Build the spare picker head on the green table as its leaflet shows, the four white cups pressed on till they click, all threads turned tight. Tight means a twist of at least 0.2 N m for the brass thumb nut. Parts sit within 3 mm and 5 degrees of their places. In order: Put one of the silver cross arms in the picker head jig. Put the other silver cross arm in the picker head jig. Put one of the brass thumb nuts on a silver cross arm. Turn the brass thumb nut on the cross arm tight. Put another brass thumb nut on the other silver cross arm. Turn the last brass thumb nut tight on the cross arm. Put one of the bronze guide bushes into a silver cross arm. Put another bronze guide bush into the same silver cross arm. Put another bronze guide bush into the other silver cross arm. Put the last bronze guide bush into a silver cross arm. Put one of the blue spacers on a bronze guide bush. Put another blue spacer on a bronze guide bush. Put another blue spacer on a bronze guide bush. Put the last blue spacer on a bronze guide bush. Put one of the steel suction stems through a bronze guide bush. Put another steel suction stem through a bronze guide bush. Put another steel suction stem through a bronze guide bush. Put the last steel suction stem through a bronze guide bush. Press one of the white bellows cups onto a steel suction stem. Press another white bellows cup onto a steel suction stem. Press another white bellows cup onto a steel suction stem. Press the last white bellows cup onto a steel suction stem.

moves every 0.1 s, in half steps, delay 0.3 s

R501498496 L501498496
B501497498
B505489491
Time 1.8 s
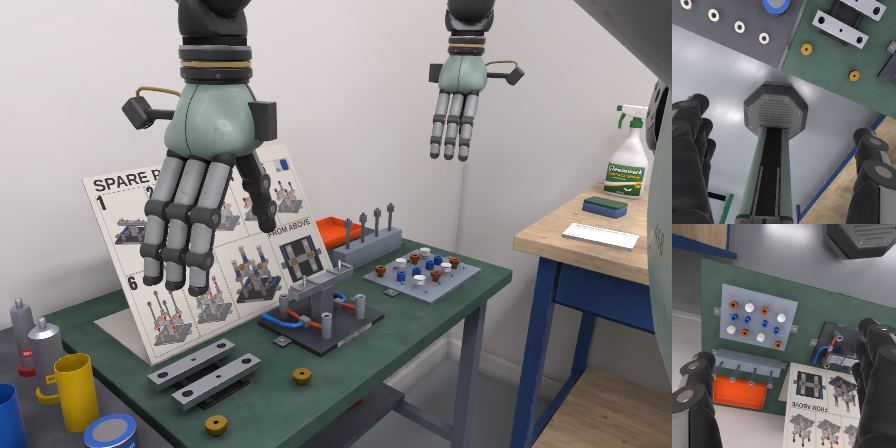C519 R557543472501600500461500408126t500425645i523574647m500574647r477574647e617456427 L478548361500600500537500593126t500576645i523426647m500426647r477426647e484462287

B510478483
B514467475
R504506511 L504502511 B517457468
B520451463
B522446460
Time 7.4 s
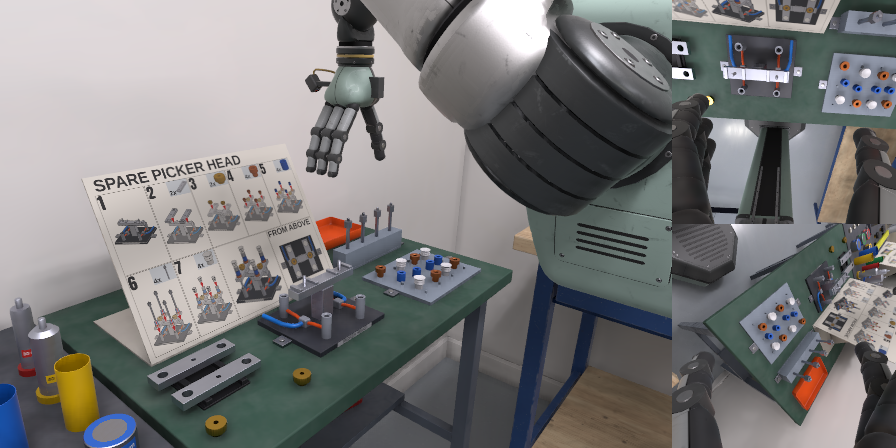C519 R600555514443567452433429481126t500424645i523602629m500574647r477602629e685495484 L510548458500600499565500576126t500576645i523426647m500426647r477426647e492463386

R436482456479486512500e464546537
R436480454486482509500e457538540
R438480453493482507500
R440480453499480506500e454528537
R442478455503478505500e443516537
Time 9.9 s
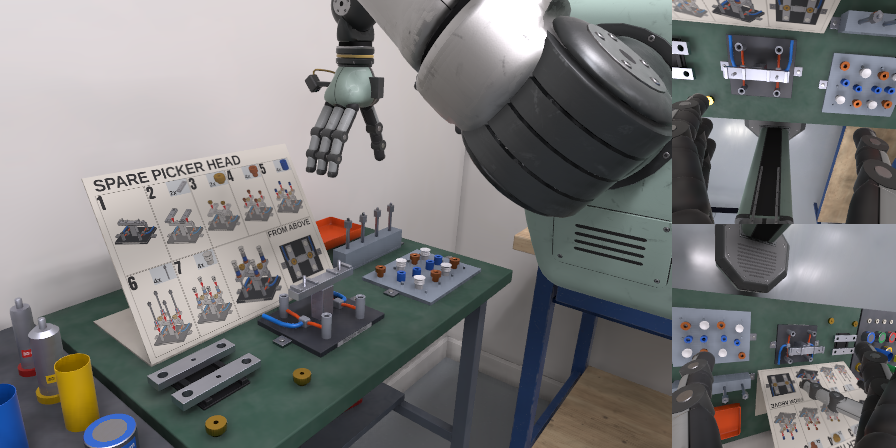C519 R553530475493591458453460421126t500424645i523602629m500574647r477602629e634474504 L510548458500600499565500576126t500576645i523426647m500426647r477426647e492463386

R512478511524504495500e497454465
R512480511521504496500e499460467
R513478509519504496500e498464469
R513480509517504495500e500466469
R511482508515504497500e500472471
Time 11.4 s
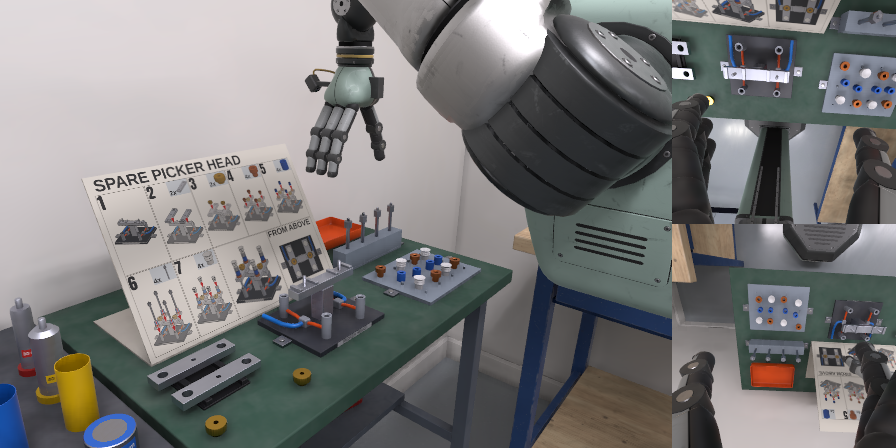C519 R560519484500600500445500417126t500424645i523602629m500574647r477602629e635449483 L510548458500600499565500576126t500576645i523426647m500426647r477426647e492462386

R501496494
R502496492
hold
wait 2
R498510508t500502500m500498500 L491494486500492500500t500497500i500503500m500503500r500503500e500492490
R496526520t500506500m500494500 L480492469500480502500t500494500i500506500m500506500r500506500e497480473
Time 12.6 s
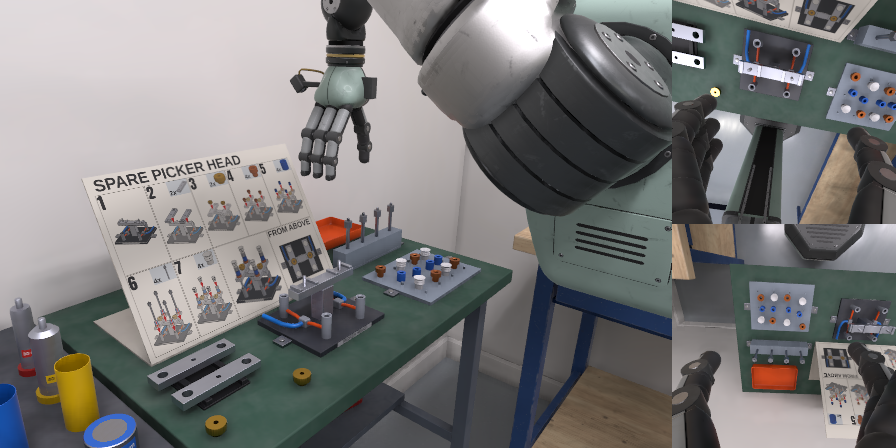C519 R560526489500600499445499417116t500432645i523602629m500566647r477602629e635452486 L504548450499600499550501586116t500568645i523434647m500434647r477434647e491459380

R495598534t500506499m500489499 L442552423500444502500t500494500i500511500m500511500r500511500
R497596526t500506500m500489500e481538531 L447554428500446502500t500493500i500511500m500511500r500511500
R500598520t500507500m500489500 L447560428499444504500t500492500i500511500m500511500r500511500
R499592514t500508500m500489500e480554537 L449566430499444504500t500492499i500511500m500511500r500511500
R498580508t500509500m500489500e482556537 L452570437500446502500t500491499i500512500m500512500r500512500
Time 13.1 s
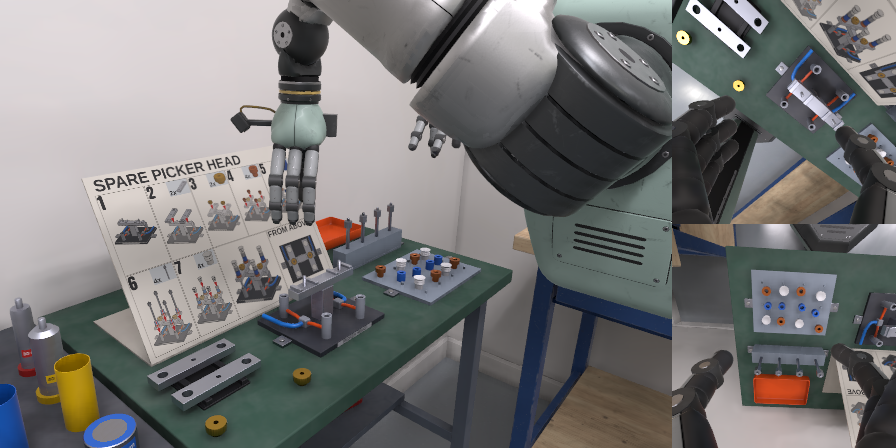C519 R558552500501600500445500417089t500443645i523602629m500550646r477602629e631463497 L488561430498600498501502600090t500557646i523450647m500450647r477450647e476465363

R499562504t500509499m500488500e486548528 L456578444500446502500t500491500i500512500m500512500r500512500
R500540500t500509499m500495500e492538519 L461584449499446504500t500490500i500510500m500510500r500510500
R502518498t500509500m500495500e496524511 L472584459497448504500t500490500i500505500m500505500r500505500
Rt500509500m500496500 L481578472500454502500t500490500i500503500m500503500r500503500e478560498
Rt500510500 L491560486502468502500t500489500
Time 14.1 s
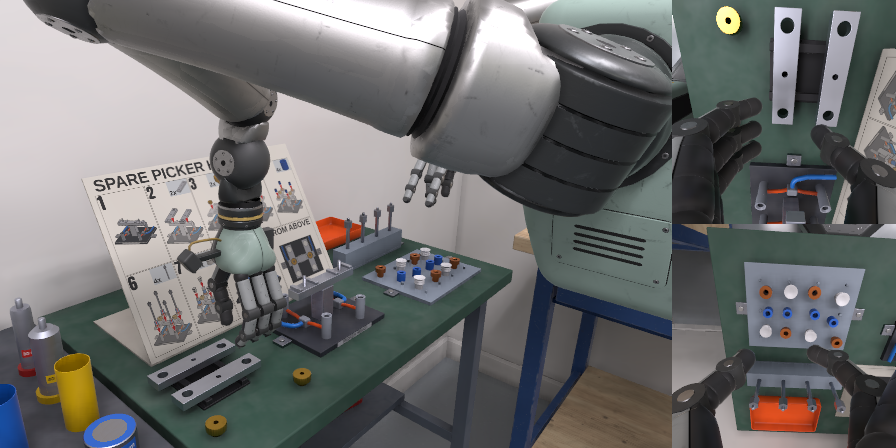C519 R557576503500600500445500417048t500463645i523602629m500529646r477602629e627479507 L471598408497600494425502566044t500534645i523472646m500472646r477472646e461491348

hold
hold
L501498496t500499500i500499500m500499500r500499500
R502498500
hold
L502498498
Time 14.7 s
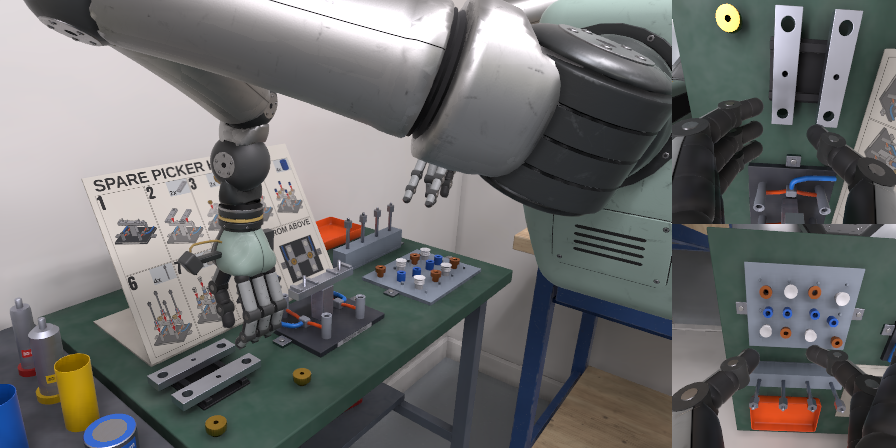C519 R557576503500600500445500417043t500468645i523602630m500528646r477602630e627479507 L471598408498600494425502566040t500531645i523473647m500473647r477473647e461491349

hold
hold
L500510498
L501522496502498500500
L501532494
L499538494
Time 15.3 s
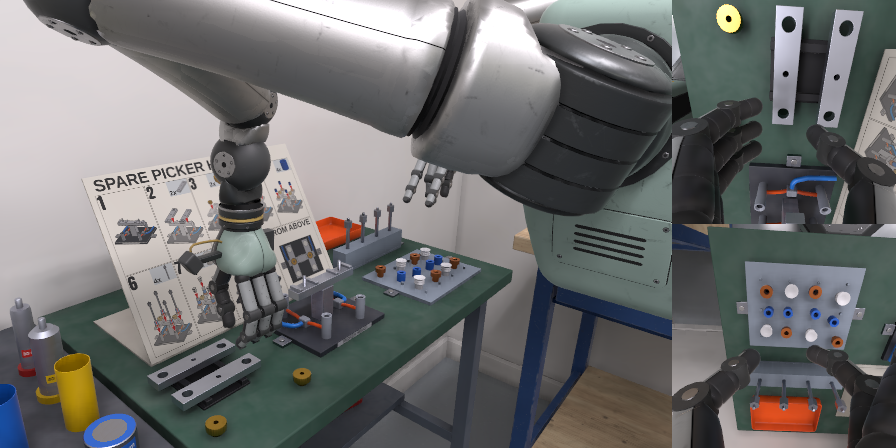C519 R557576503500600500445500417042t500468645i523602630m500529646r477602630e627479507 L471598408498600494425502566041t500530645i523472647m500472647r477472647e461491348

L499542494
L501540496500498500500
L501532496
L499524496
L501512496
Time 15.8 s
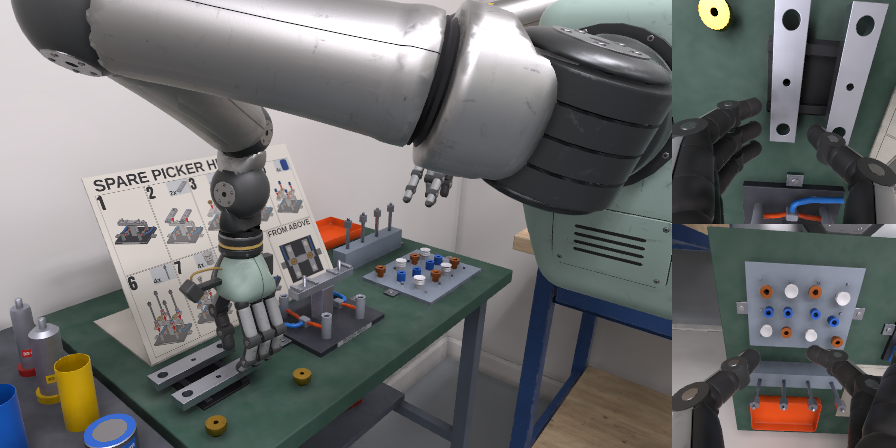C519 R557576503500600500445500417042t500468645i523602630m500529646r477602630e627479507 L471607407498600495424502565041t500530645i523472647m500472647r477472647e459497349

hold
hold
hold
L502504498t500497501i500504500m500504500r500504500
Lt500494501i500507500m500507500r500507500
Lt500491501i500510500m500510500r500510500
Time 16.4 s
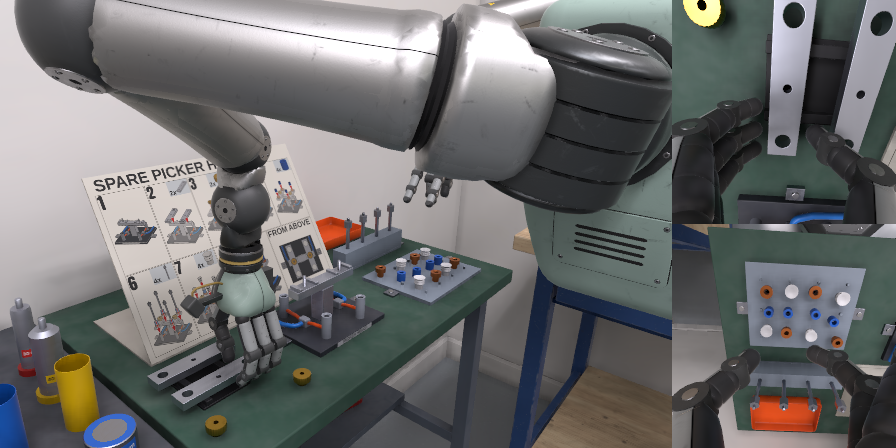C519 R557576503500600500445500417042t500468645i523602630m500529646r477602630e627479507 L471612407497600495424501565040t500530644i523472647m500472647r477472647e459500350

Lt500489500i500510500m500510500r500510500
Lt500495498i500502499m500502499r500502499
Lt500487495i500506498m500506498r500505498
Lt500478490i500511496m500511496r500510496
L500496498t500475488i500514495m500513495r500513495
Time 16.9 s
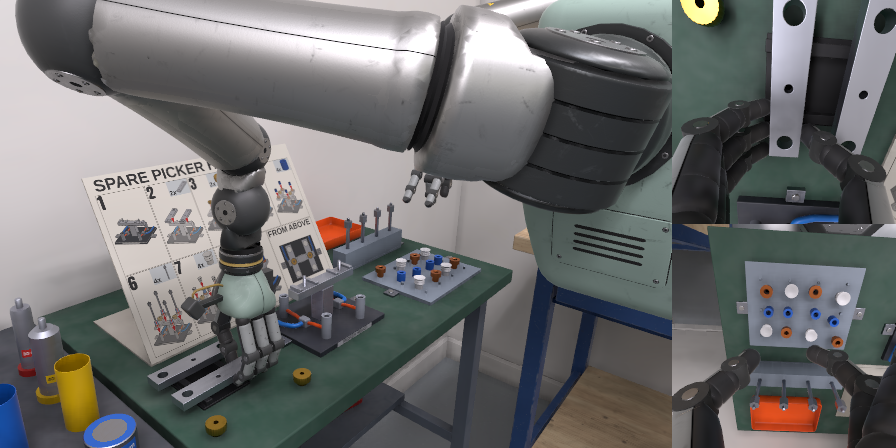C519 R557576503500600500445500417042t500468645i523602630m500529646r477602630e627479507 L471613407498600494424502565025t500523646i523480647m500481647r477481647e459501351

L500484498t500480492i500512496m500512496r500512496
L502470498500496500500e504480501
L505454503500482500500
L508438512500464500500t500479492i500513496m500513496
L514430529500446500500t500476490i500515495m500514495r500514496
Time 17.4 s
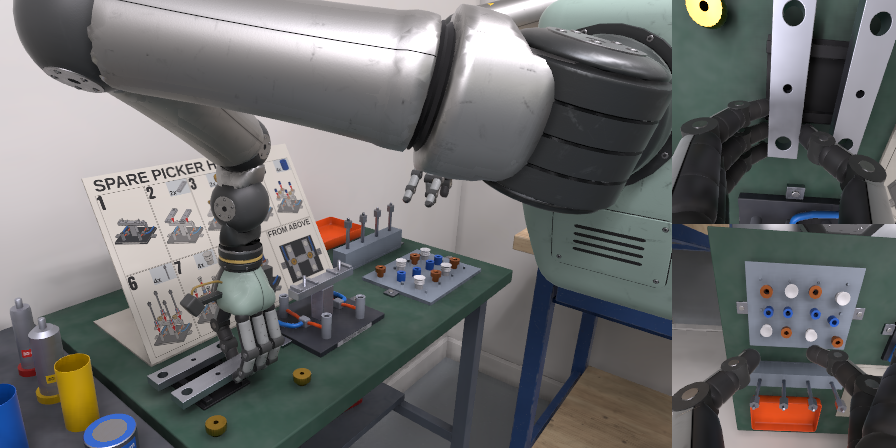C519 R557576503500600500445500417042t500468645i523602630m500529646r477602630e627479507 L471611407498600494423502564022t500521644i523480646m500481646r477481646e459500350

L523426548500434500500t500473487i500516494m500516494r500515495
L529434565500430500500t500472486r500516494
L535446577498430500500i500516494e524470570
L539460579498430500500e531466578
L538468583500430500500e529484575
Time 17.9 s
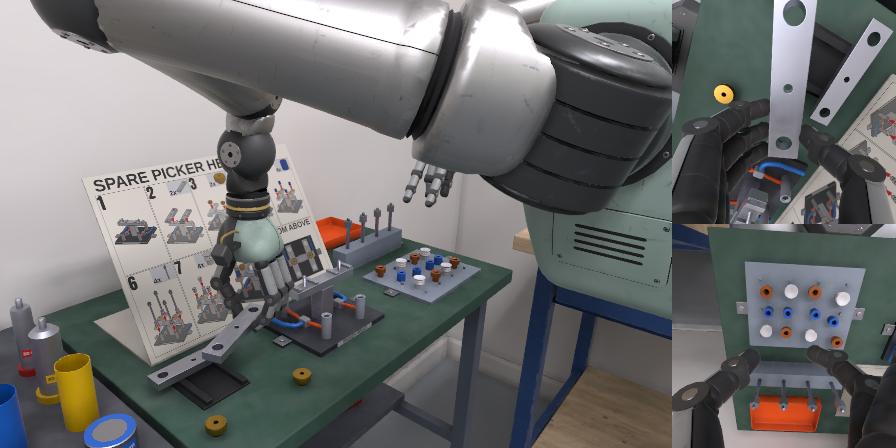C519 R557575503500600500445500417042t500468645i523602630m500529646r477602630e627478507 L474594415500600494403502524022t500521644i523481646m500481646r477481646e461493352

L541476586502430498500e531492576
L540484584500430498500e537494577
L536490581500434500500e536504573
L534498574502440500500e529518565
L526506552502456500500
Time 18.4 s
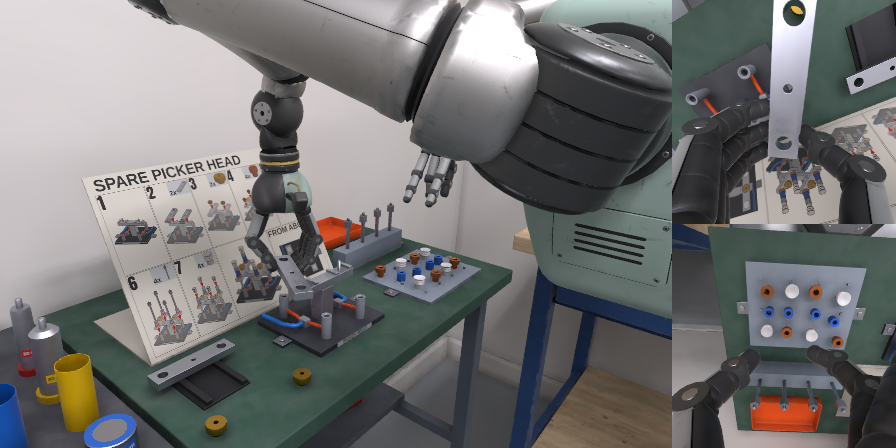C519 R557576503500600500445500417042t500468645i523602630m500529646r477602630e627478507 L485585438504600495409502459022t500520644i523481646m500481646r477481646e468487371

L514512529502470500500
L506508511
L502500500500496498500
hold
hold
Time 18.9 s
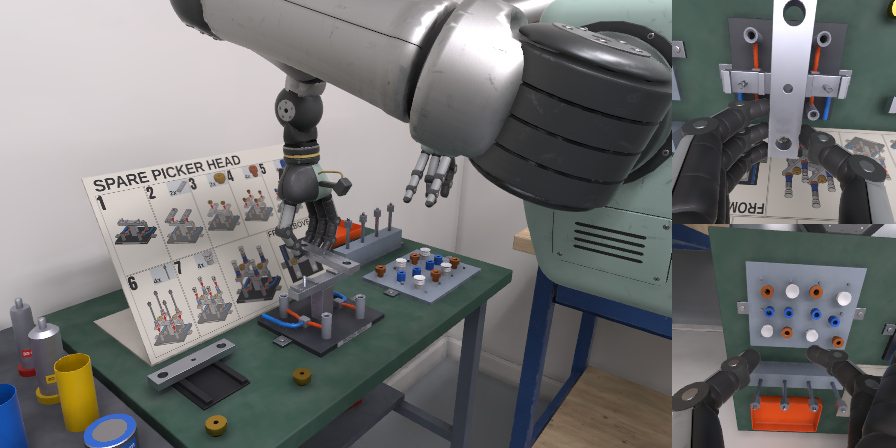C519 R557576504500600500445500417042t500468645i523602630m500529646r477602630e627478507 L491587454505600497434502425022t500520644i523481646m500481646r477481646e475490386

L501498496
hold
hold
L499498494
hold
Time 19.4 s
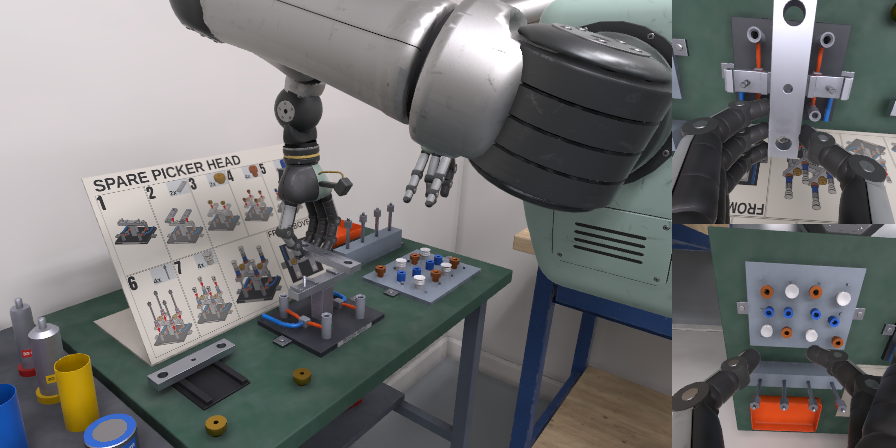C519 R557576503500600500445500417042t500468645i523602630m500529646r477602630e627478507 L491587454506600497434502425022t500520644i523481646m500481646r477481646e475491386

hold
hold
L507500507
L515502517500498498500t500473487i500517493m500516494
L521504527501498496500
L522504533501498494500
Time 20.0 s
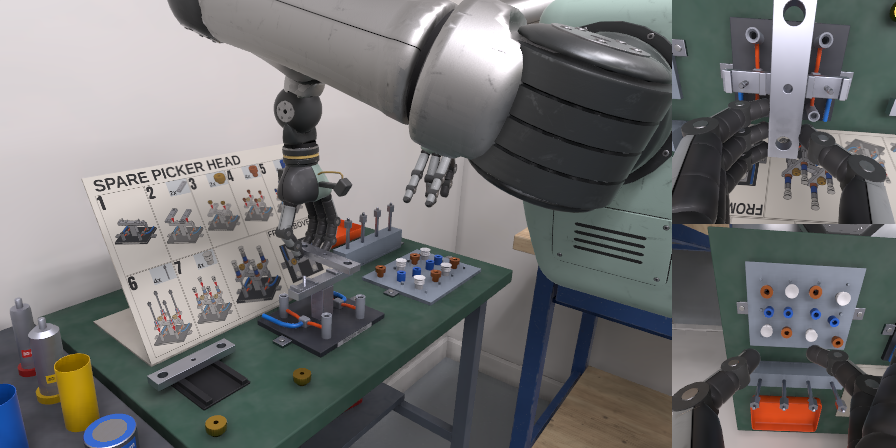C519 R557576503500600500445500417042t500468645i523602630m500529646r477602630e627478507 L491587454506600497434502425022t500520644i523481646m500481646r477481646e475491386

L521504529
L514504519500498498500
L509504508
L504506501
L501510496
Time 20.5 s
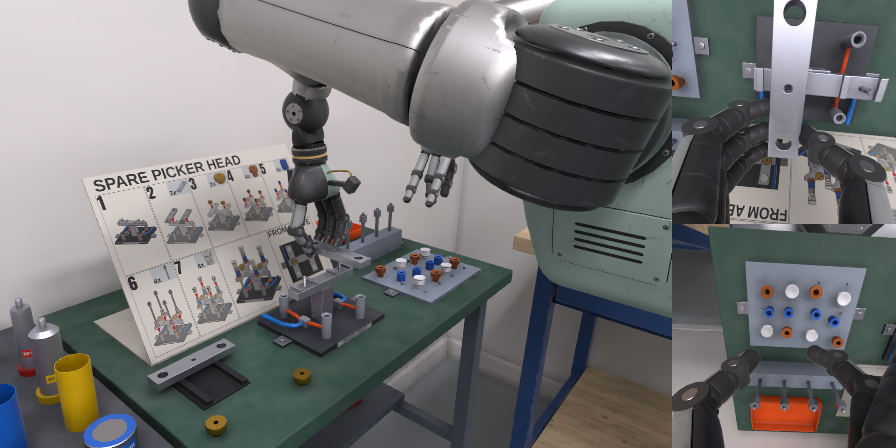C519 R557576504500600500445500417042t500468645i523602630m500529646r477602630e627478507 L496588462509600498436504424022t500521644i523481646m500481646r477481646e479493393

L501514496
L501516496
L500516498
L498514498
L499512496
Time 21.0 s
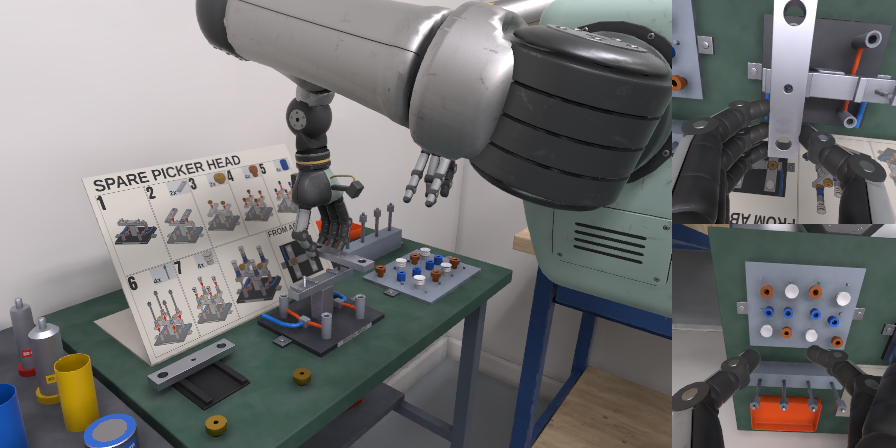C519 R557576503500600500445500417042t500468645i523602630m500529646r477602630e627478507 L497591463510600498436505423022t500521644i523481646m500481646r477481646e480495394

L501506496
hold
hold
L501500496t500479492i500513495m500513496r500512496
Lt500493498i500505499m500504499r500504499
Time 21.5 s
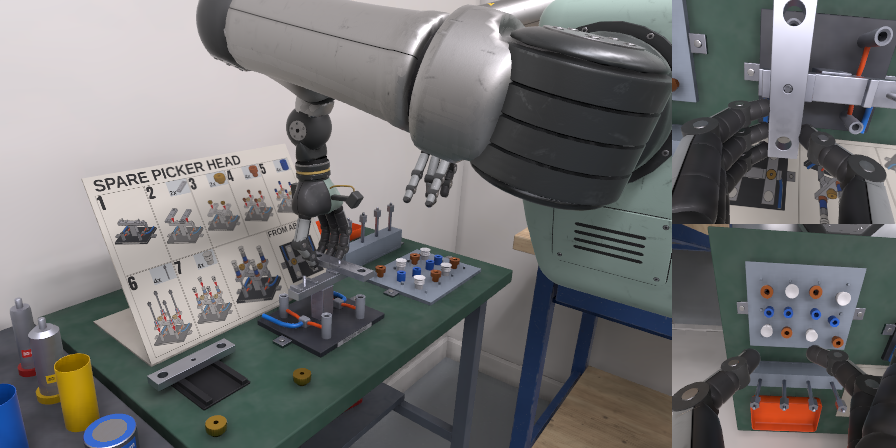C519 R557576503500600500445500417042t500468645i523602630m500529646r477602630e627478507 L497595463510600498436505423022t500521644i523481646m500481646r477481646e479498395

Lt500501500i500499500m500499500r500499500
hold
Li500499500m500499500r500499500
Lt500500499i500499500m500499500r500499500
L500496498t500502500i500497500m500497500r500497500
L500492498t500507500i500492500m500493500r500493500
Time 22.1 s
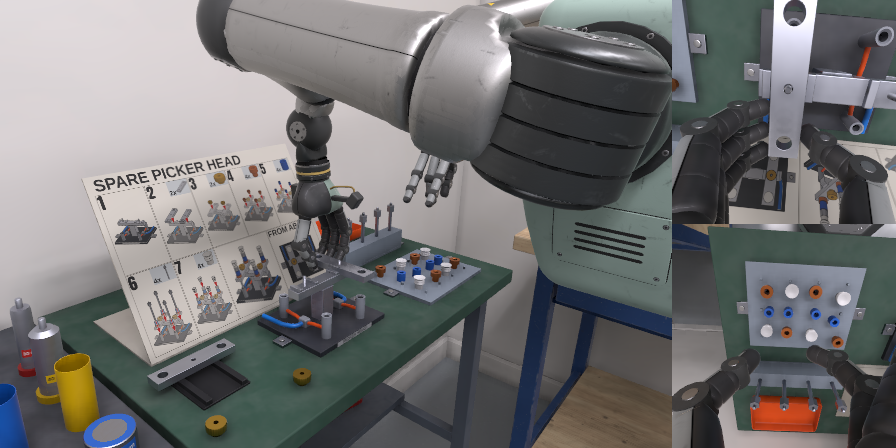C519 R557576503500600500445500417042t500468645i523602630m500529646r477602630e627478507 L497595463510600498436505423026t500523645i523479647m500479647r477480646e479498395

L501484496t500508500i500492500
L499474494500502500500t500505500i500495500
L493464486500514500500i500499500e504470493
L483460474500528500500
L465468454500544500500
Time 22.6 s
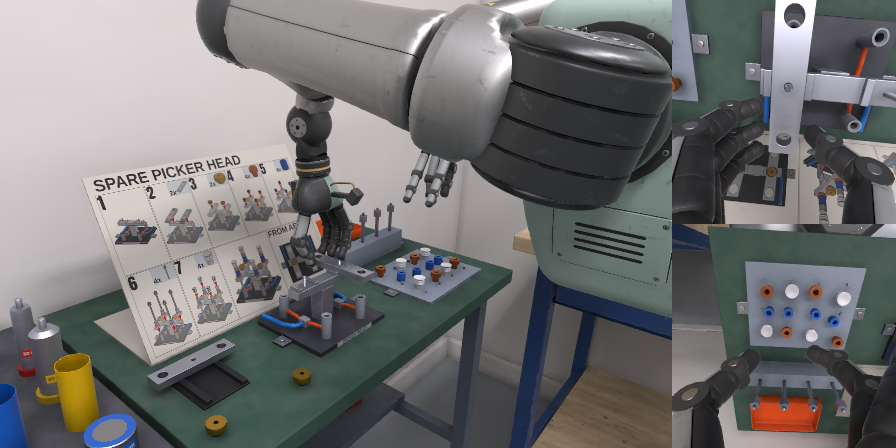C519 R557576503500600500445500417042t500468645i523602630m500529646r477602630e627478507 L497593463510600498436505423038t500529644i523472647m500473647r477473647e479497395

L448478434502556500500
L440490424502560502500
L440500422502562502500
L438508422500564502500e480478449
L440514422500564502500e481482451
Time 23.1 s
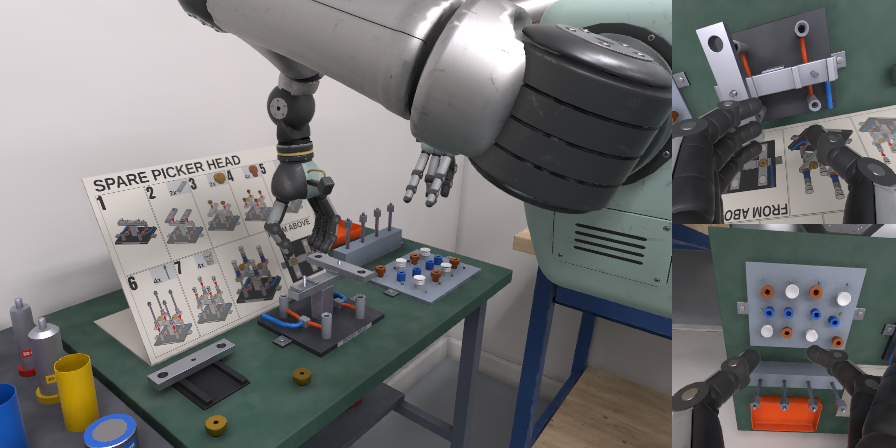C519 R557576503500600500445500417042t500468645i523602630m500529646r477602630e627478507 L488585452508600496413505452040t500530644i523472647m500472647r477472647e476488386

L442520425500564502500e481488451
L442526425502564502500e476504448
L444534427502564502500e471522445
L447542432502562502500e468538446
L456548444500556502500e472546457
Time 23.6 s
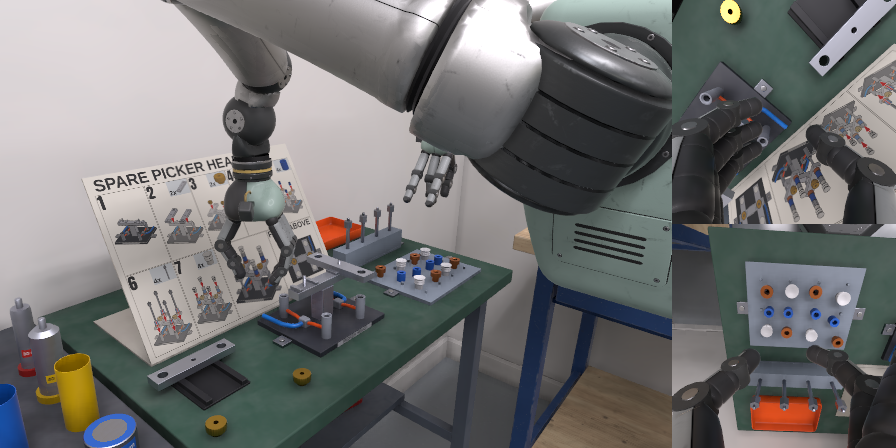C519 R557576503500600500445500417042t500468645i523602630m500529646r477602630e627478507 L471589431503600493401503510040t500530644i523472647m500472647r477472647e469483371

L468550459500548502500e478546469
L481542474500538502500e487536485
L494530489500524500500e494520499
L501516496500512500500
hold
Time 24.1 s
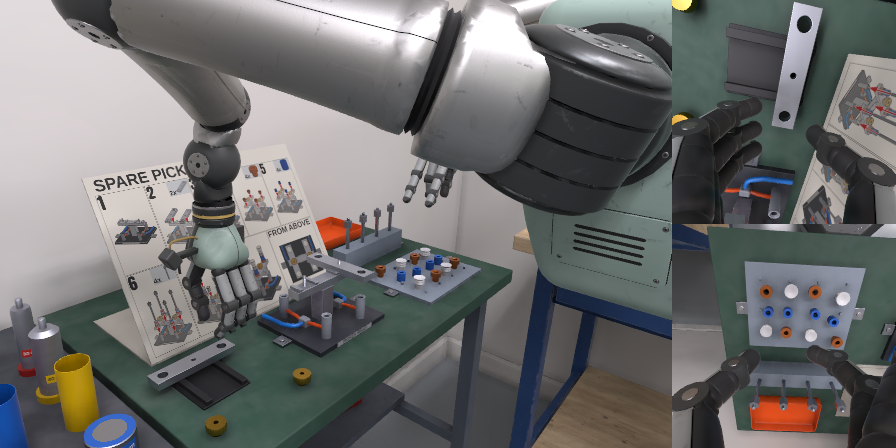C519 R557576503500600500445500417042t500468645i523602630m500529646r477602630e627479507 L460602416499600494419502558040t500530644i523472647m500472647r477472647e462492357

hold
L500498498
hold
hold
hold
L502498500
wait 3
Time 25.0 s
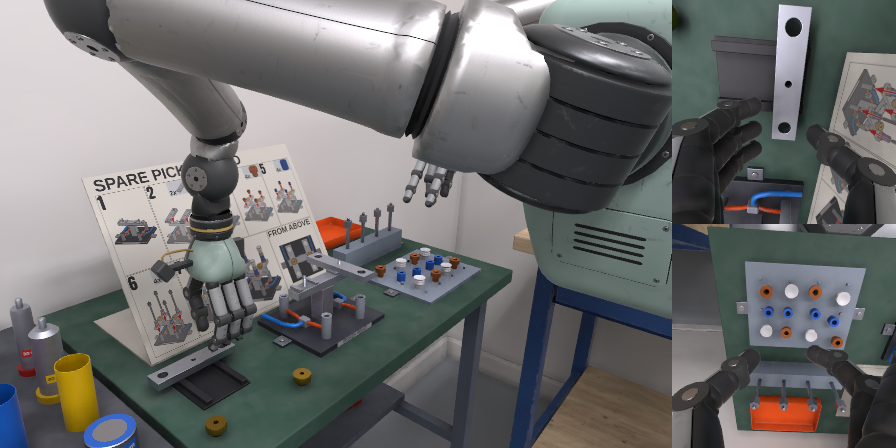C519 R557576503500600500445500417042t500468645i523602630m500529646r477602630e627478507 L459605416498600494424502565040t500530644i523472647m500472647r477472647e461494357

L502516498t500497501i500504500m500504500r500503500
L502532500t500494501i500507500m500507500r500507500
L500538500t500491500i500510500m500510500r500510500
L500532498t500489500i500511500m500510500r500511500
L501520496t500494500i500506500m500505500r500505500
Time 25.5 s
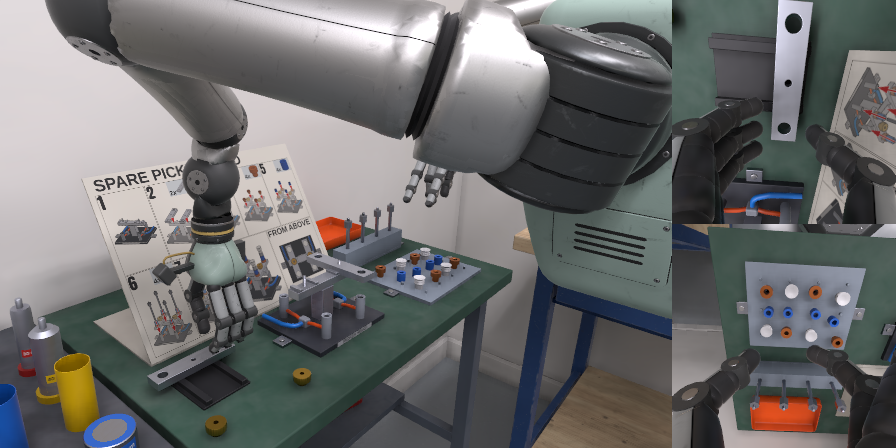C519 R557576503500600500445500417042t500468645i523602630m500529646r477602630e627478507 L459606416498600494424502565039t500529645i523473647m500473647r477473647e461495357

Lt500499500i500501500m500501500r500501500
Lt500488495i500507497m500506497r500505497
L501500496t500477490i500513495m500512496r500512496
L500490498t500469484i500517493m500516494r500516494
L500474498502504500500t500470485
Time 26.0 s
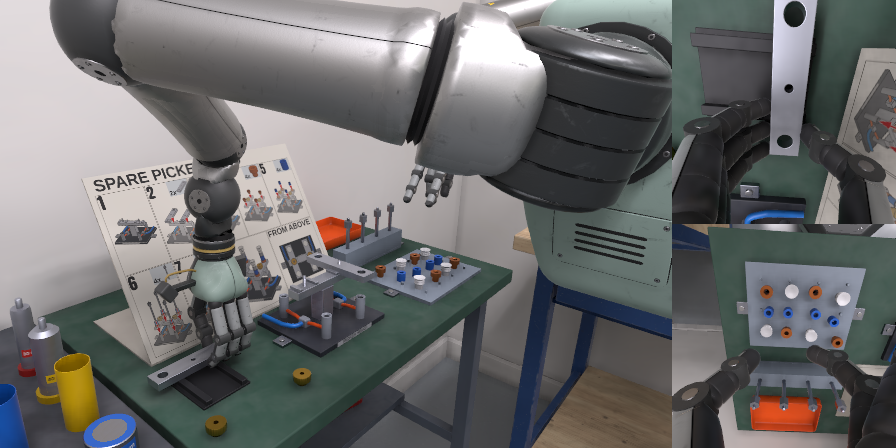C519 R557575503500600500445500417042t500468645i523602630m500529646r477602630e627478507 L459613416498600494424502565025t500523646i523480648m500481647r477481647e460499359

L506456499502522502500m500517494r500516494
L512444500500540502500i500517493
L525440505500554500500e515452507
L537442508498564500500
L547448512498568502500
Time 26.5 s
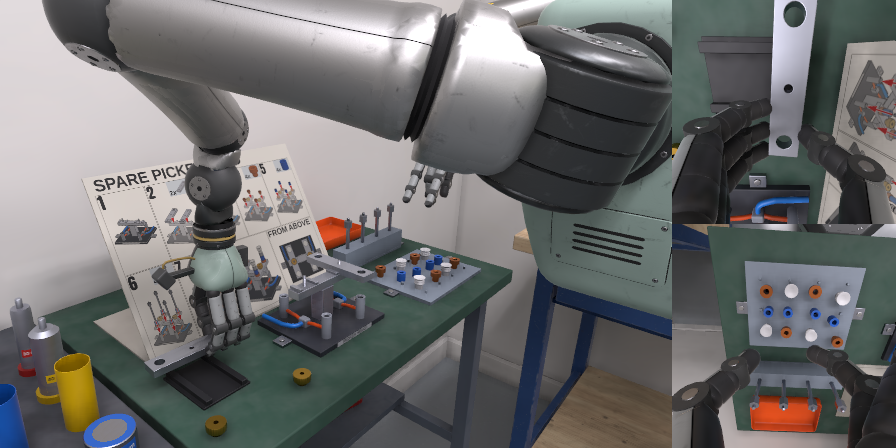C519 R557576503500600500445500417042t500468645i523602630m500529646r477602630e627478507 L460607416497600495431501573022t500521644i523481647m500481647r477482646e461496357

L554454515500568500500
L556460514500566500500
L558466514500566500500
L564470517500566500500e521468525
L566474518500566500500
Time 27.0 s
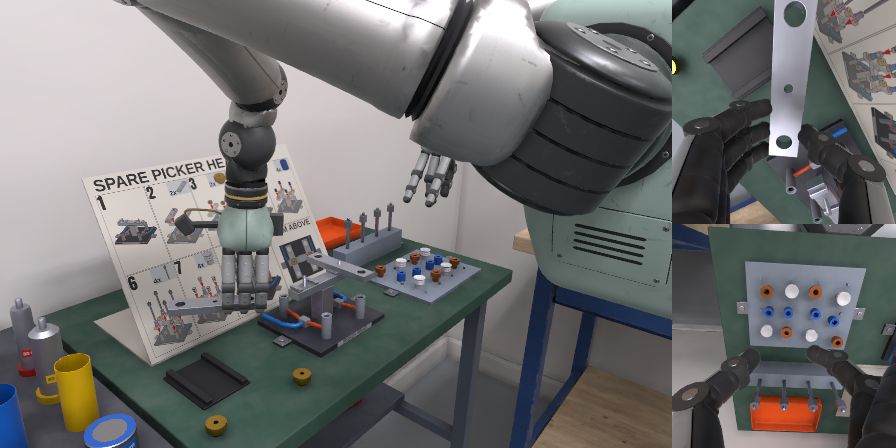C519 R557576503500600500445500417042t500468645i523602630m500529646r477602630e627478507 L470594420494600497480502598022t500521644i523481647m500482647r477482646e465484358

L564480517500564500500
L562486517500562500500
L549494512500550500500
L531502508500534500500
L516502503500516500500
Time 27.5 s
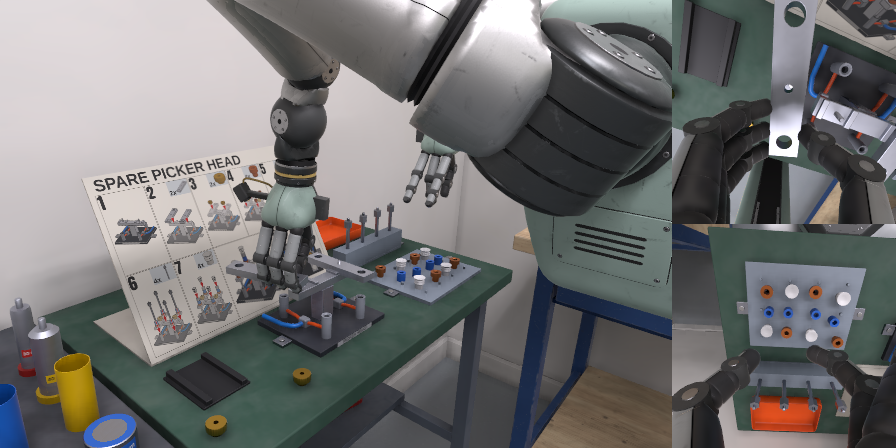C519 R557576503500600500445500417042t500468645i523602630m500529646r477602630e627479507 L486586425494600501541502591022t500521644i523481647m500482647r477482646e470476364

hold
hold
hold
hold
L511502508500500502500
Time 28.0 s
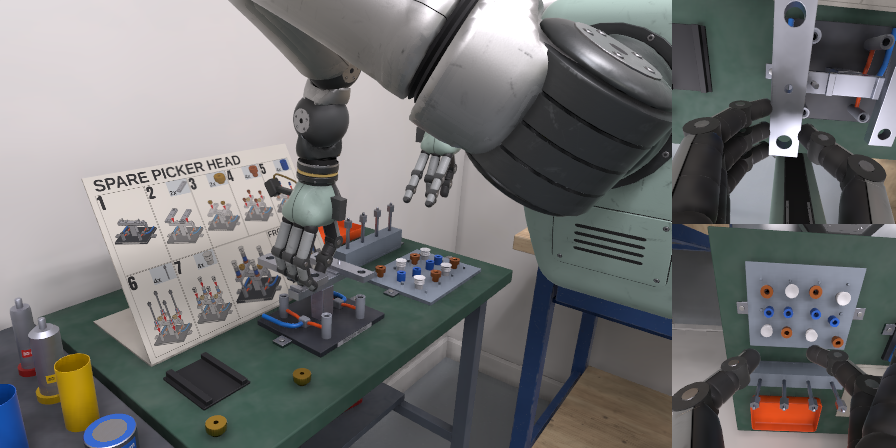C519 R557576503500600500445500417042t500468645i523602630m500529646r477602630e627479507 L494586428494600502565502576022t500521644i523481647m500482647r477482646e472475368

L521504519498500502500
L524506521498500502500
L521506519498500502500e519500537
L512506511
L504508501
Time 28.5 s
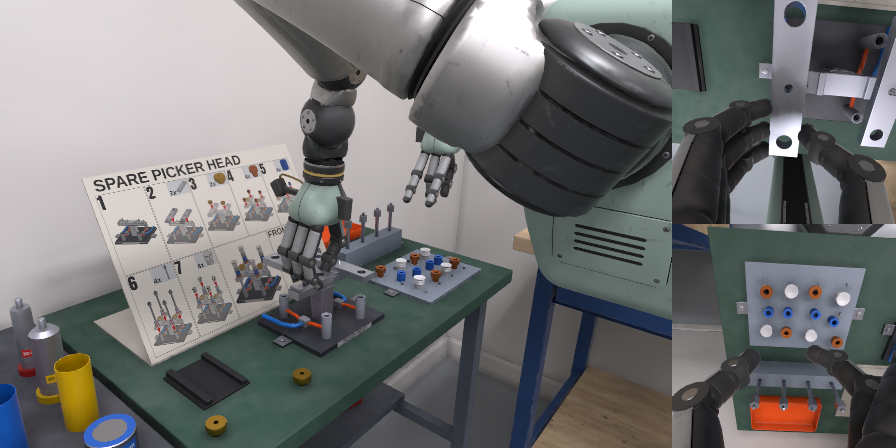C519 R557576503500600500445500417042t500468645i523602630m500529646r477602630e627479507 L497587430493600501564503576022t500521644i523481647m500482647r477482646e474475372

L501512496
R499498496 L501514496
L500514498
L500514498
L500514498
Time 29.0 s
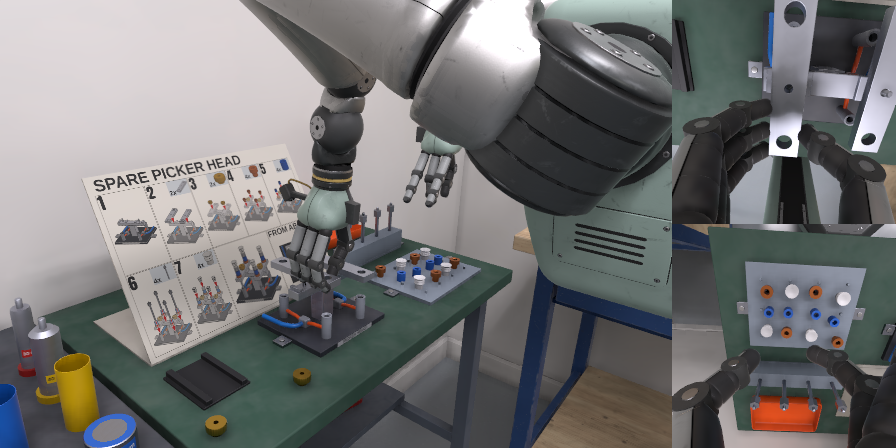C519 R557576503500600500445500417042t500468645i523602630m500529646r477602630e627478507 L499590433493600500564505576022t500521644i523481647m500482647r477482646e476476377

L500512498
L501508496
L501502496
hold
hold
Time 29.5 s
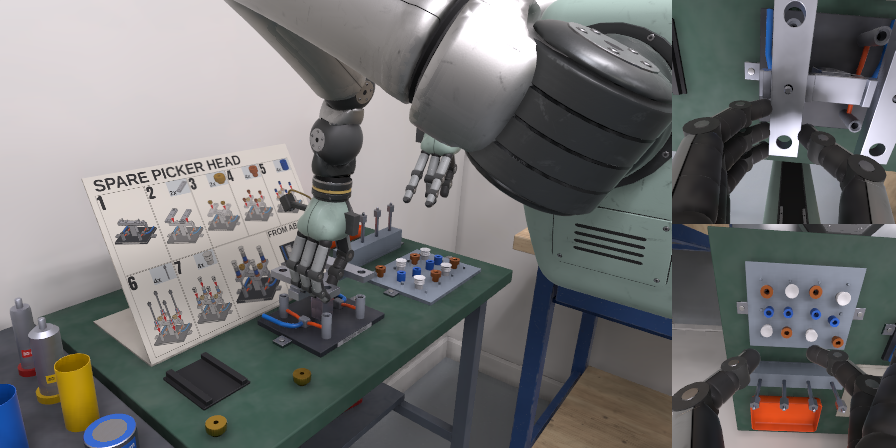C519 R557576503500600500445500417042t500468645i523602630m500529646r477602630e627479507 L499594433493600500564505576022t500521644i523481647m500482647r477482646e475479379

Lt500485494i500509497m500509497r500508497
Lt500501500i500501500m500501500r500501500
Li500499500m500499500r500499500
hold
Lt500499500i500499500m500499500r500499500
Lt500500499i500499500m500499500r500499500
Lt500504500i500495500m500495500r500495500
L500494498t500509500i500490500m500491500r500491500
L500486498i500489499
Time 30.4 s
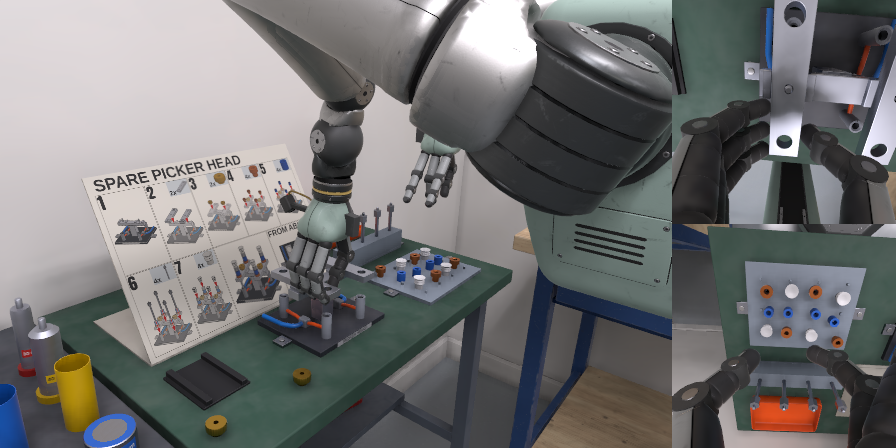C519 R557576503500600500445500417042t500468645i523602630m500529646r477602630e627479507 L499594433493600500564504576026t500524645i523479647m500479647r477480647e475479379

L501476496t500504500i500495499
L501464496m500499500
L501458496i500501500
L501462496
L499470496
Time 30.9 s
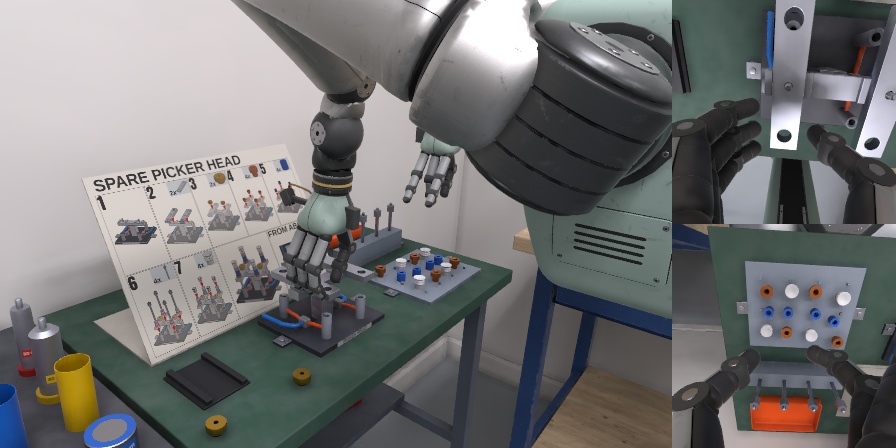C519 R557576503500600500445500417042t500468645i523602630m500529646r477602630e627479507 L499591433493600500564504576042t500531645i523470646m500471647r477471647e476478378

L499484496
hold
L500498498
hold
Lm500499500
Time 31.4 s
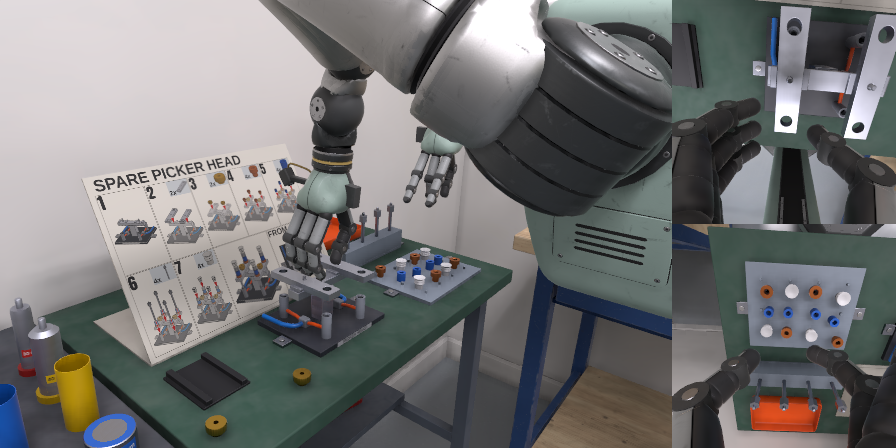C519 R557576503500600500445500417042t500468645i523602630m500529646r477602630e627479507 L499583433493600500564504576042t500531645i523470646m500471647r477471647e476473375

Lt500507502i500489503m500493501r500490502
Lt500521504i500470503m500479503r500470502
Lt500536503i500445493m500465502r500450496
Lt500535499i500446486m500464498r500443484
Lt500529496i500463485m500475496r500463486
Lt500516496i500485491r500481489
Li500493494r500489492
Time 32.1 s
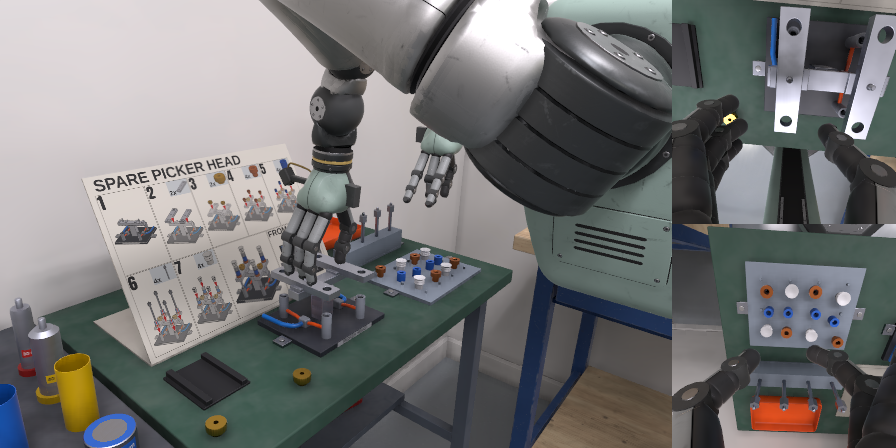C519 R557576503500600500445500417042t500468645i523602630m500529646r477602630e627479507 L499583433493600500564504576066t500542648i523451650m500458650r477452650e477473375

Li500494495r500491493
L501498496500498500500t500500499i500490492m500502500
L498490489500492500500t500496499m500505500
L497486477500482500500t500492500m500508500
L491496455502470498500t500490500m500510500
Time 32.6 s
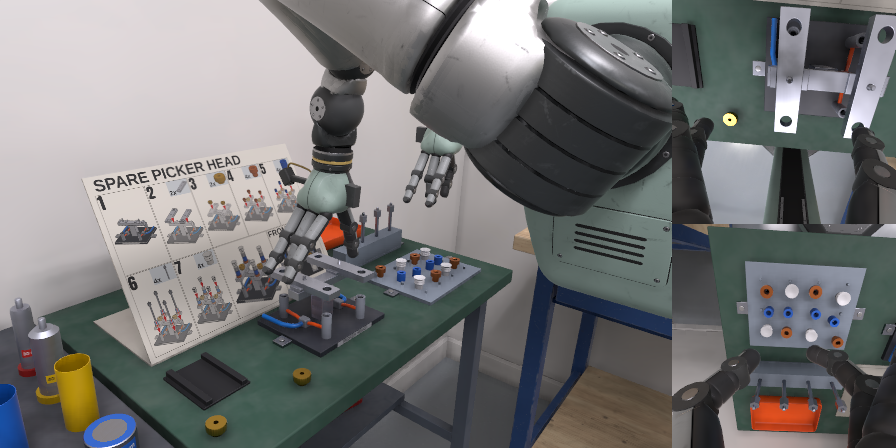C519 R557576503500600500445500417042t500468645i523602630m500529646r477602630e627479507 L499583433493600500564504576126t500575646i523406636m500427647r477400631e477473375

L484514438503460496500t500489500m500510500
L482534427503450496500t500491500m500510500e466524448
L481548425503444495500t500493500m500511500e467534450
L484558429501444494500t500494500m500511500
L485566434501444494500t500494499m500511500
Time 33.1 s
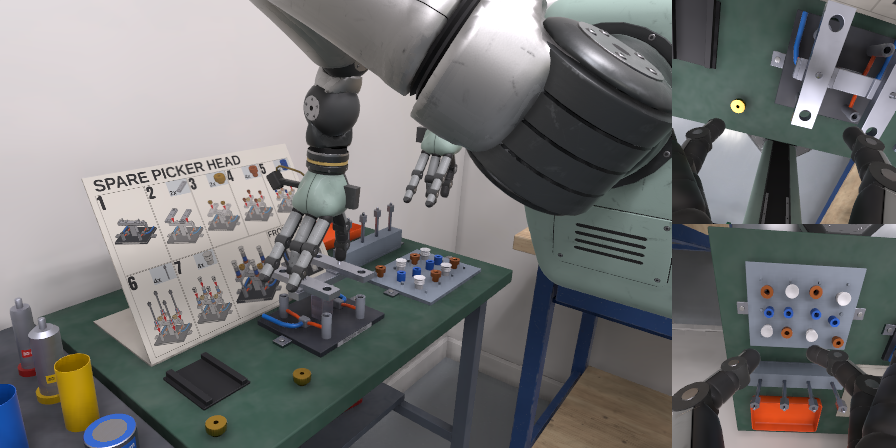C519 R557576503500600500445500417042t500468645i523602630m500529646r477602630e627479507 L497583424494600500546503589108t500564646i523398630m500439647r477398629e472474367

L488566449503450496500t500493499m500511500
L493560464502456498500t500492499m500511500e474560476
L496546479500468498500t500492500m500512500e479558483
L498530491500480498500t500491500m500511500e487540491
L500516498500490500500t500491500m500505500e494520501
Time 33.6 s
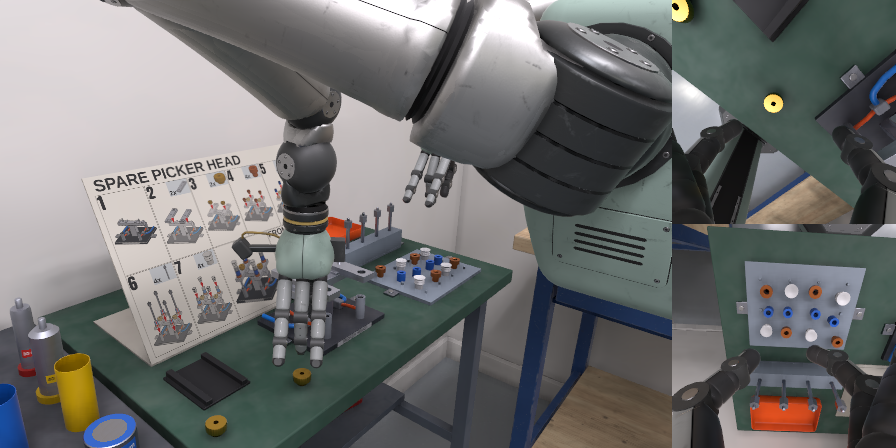C519 R557576503500600500445500417042t500468645i523602630m500529646r477602630e627479507 L493599407499600500496500600081t500554645i523398630m500455647r477398629e463486354

Lt500491500m500504500
L502498498t500491500
Lt500490500
Lt500497499m500507498
Lt500488497i500502502m500523493r500503502
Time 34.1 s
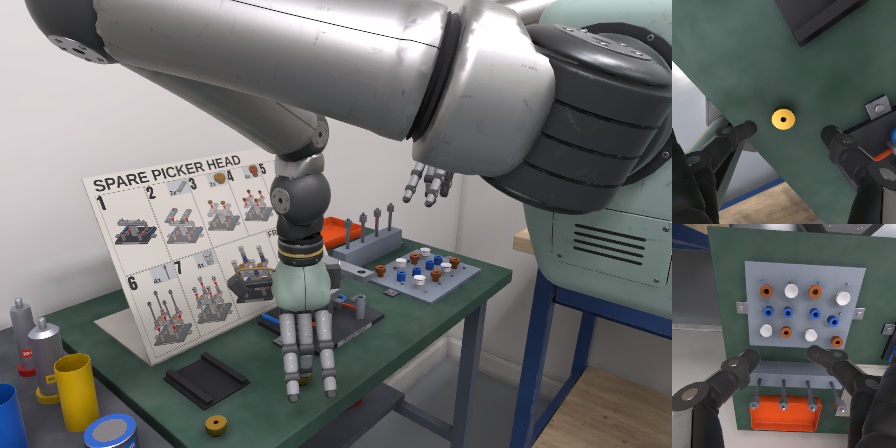C519 R557576503500600500445500417042t500468645i523602630m500529646r477602630e627478507 L492607404500600500479500598058t500543645i523398630m500467647r477398629e460495352

L500508498t500498500i500500499m500503500r500500499
L502524498t500496501m500500502r500499499
L503534496t500495501m500498503
L502534498t500491500m500503501e490544498
L500524498502500500500t500489500m500505500e491542492
